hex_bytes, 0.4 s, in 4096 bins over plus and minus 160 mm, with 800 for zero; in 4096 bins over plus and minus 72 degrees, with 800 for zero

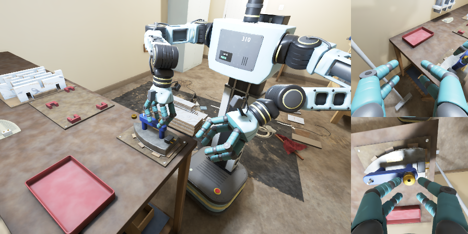R -42 361 498, -8 99 -9, 75 0 -66, 31, tips 18 -24 131, 19 24 131, -19 23 131, -19 -23 131. L 102 312 328, -79 57 -21, -26 0 97, 44, tips 19 30 131, 19 -30 131, -19 -30 131, -19 30 131. Base. Camera 491, 3 57 82, 100 -5 0

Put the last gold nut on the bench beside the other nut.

8497587FA8A0800D3FB7C8008008008008008008008008008008008008008008008008008009BF800800800800800800800800800800800800800800800
